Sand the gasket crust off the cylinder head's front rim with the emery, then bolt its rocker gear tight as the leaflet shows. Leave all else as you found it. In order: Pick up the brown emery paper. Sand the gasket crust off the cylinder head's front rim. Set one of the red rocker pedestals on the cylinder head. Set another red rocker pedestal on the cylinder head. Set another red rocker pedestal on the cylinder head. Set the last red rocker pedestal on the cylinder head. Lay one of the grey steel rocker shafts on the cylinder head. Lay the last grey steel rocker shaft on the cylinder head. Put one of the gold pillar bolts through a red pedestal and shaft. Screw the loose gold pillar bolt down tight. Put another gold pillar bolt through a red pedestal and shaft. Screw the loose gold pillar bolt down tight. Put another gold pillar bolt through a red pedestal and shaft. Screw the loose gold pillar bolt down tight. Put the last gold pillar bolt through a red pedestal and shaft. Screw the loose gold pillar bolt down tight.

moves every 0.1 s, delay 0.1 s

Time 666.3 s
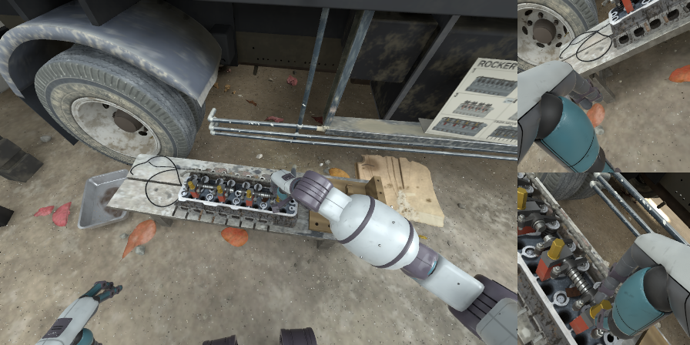C554 R518664339499600500469500595001t518543653i528572656m509556587e621624248 L390671251500600501508501400119t521513652i530370654m506370654e390579116 E494555

Rt505500499i497499499
Rt503498499i499501499
Rt502496499i499503499
Rt499497500i502502499
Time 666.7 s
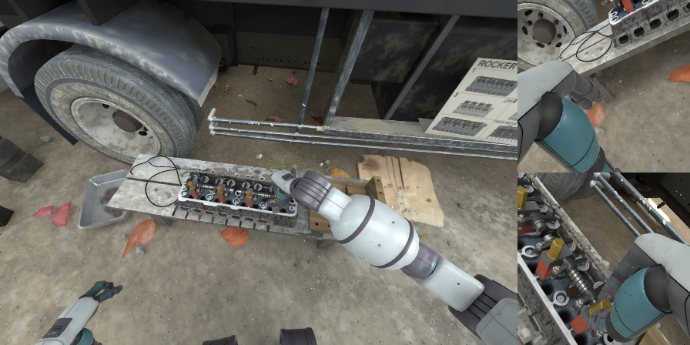C554 R518665339500600500469500595004t524541653i524575655m509556587e621624248 L390671251500600501508501400119t521513652i530370654m506370654e390579116 E494555

Rt494499500i507500499
Rt488503500i512496500
Rt486507500i513493500
Rt490507500i508492500
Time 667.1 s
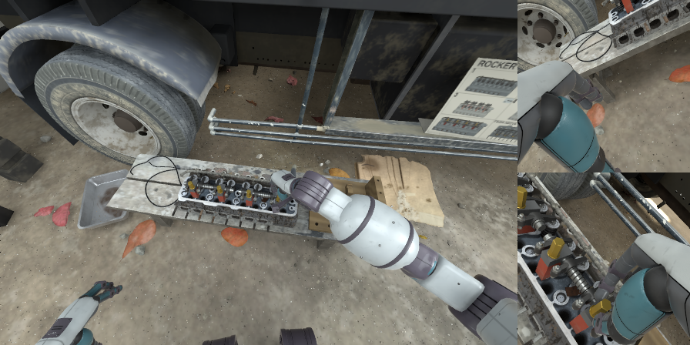C554 R519665339500600500469500595005t516540653i533575655m509556587e621624248 L390671251500600501508501400119t521513652i530370654m506370654e390579116 E494555

Rt498508500i501492499
Rt506509499i496491498
Rt508510499i494490498
Rt509506499i496494498
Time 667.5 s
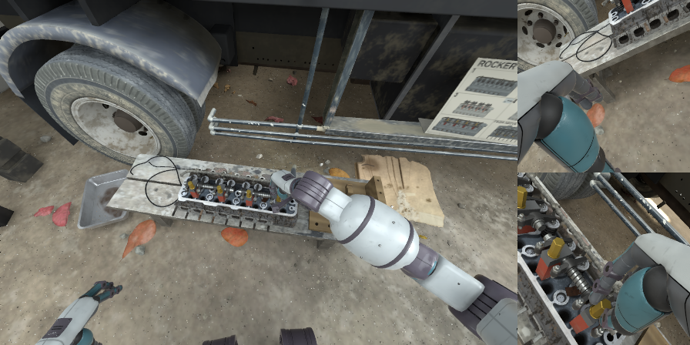C554 R519665339500600500469500595000t511547653i536567655m509556587e621624248 L390671251500600501508501400119t521513652i530370654m506370654e390579116 E494555

Rt509506499i496494498
Rt510506498i496494497
Rt510506498i495494497
Rt511507498i495494497
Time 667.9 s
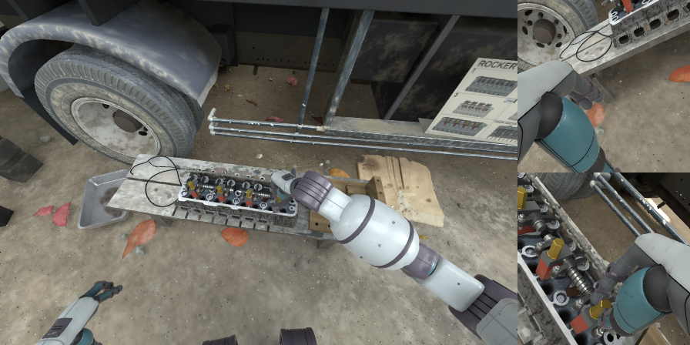C554 R518665339500600500469500595000t513545653i533569655m509556587e621624248 L390671251500600501508501400119t521513652i530370654m506370654e390579116 E494555

Rt511508498i495493497
Rt511509497i495491497
Rt510509497
Rt509510497
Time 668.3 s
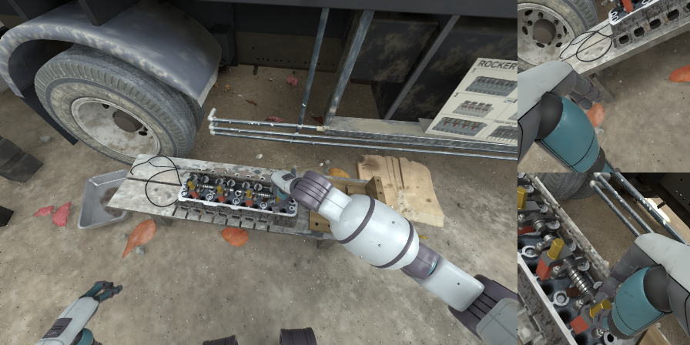C554 R518665339499600500469500595001t520543653i526573656m509556587e621624248 L390671251500600501508501400119t521513652i530370654m506370654e390579116 E494555

Rt504499499i499499499
Rt502496499i499502499
Ri500503499
Rt496497500i504501499
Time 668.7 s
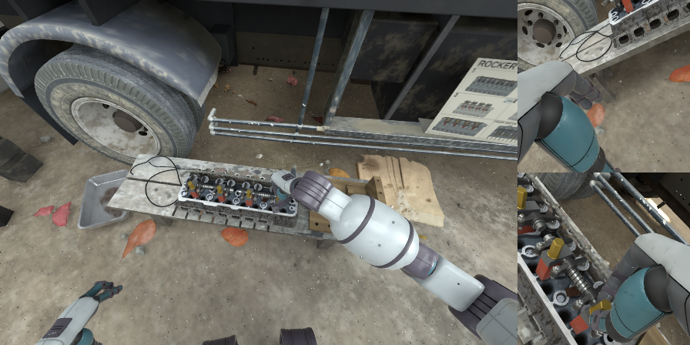C554 R518665339500600500469500595005t525541653i524576655m509556587e621624248 L390671251500600501508501400119t521513652i530370654m506370654e390579116 E494555

Rt490501501i510498500
Rt486505500i513494500
Rt488507500i511493500
Rt495508499i504492499
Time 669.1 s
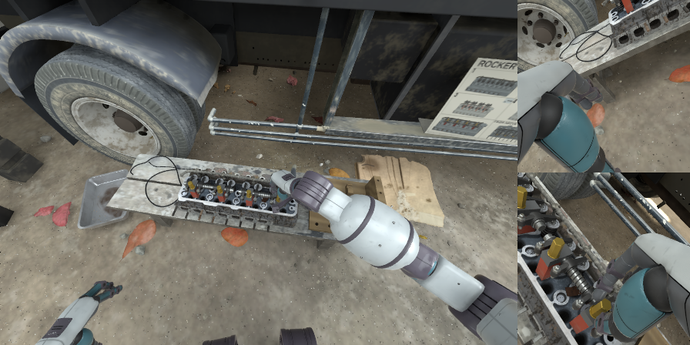C554 R519665339500600500469500595003t513541653i536574655m509556587e621624248 L390671251500600501508501400119t521513652i530370654m506370654e390579116 E494555

Rt503509499i498491498
Rt507510499i494490498
Rt509507500
Ri496494498
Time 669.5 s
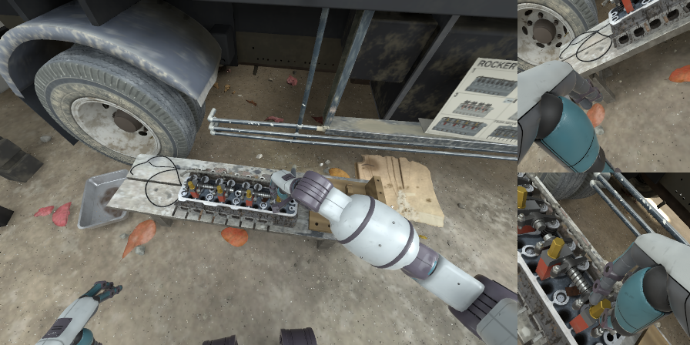C554 R518665339500600500469500595000t511547653i536567655m509556587e621624248 L390671251500600501508501400119t521513652i530370654m506370654e390579116 E494555

Rt509506499i496494498
Rt510506498i496494497
Rt511507498i495494497
Rt512507497i495493496
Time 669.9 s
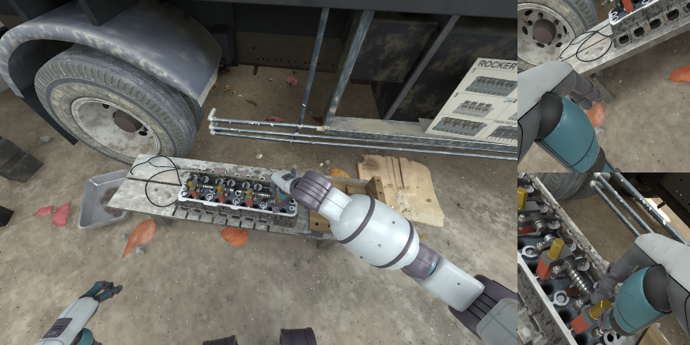C554 R518664339500600500469500595000t514545653i533569656m509556587e621624248 L390671251500600501508501400119t521513652i530370654m506370654e390579116 E494555

Rt511508497i494492497
Rt510509497
Rt509510497i497490497
Rt505500499i498499499
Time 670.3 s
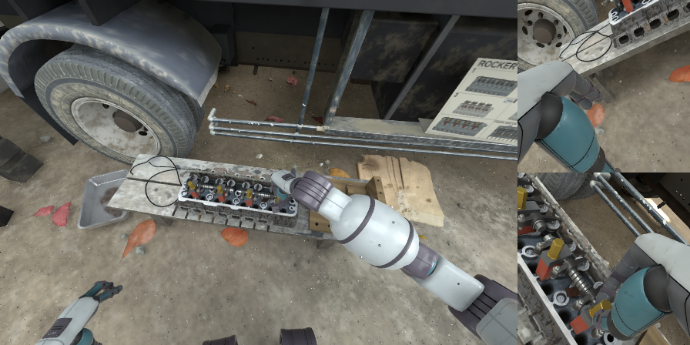C554 R518665339500600500469500595002t521543653i525574656m509556587e621624248 L390671251500600501508501400119t521513652i530370654m506370654e390579116 E494555

Rt503497499i499501499
Rt502496500i500502499
Rt498497500i503501499
Rt492499500i508499499
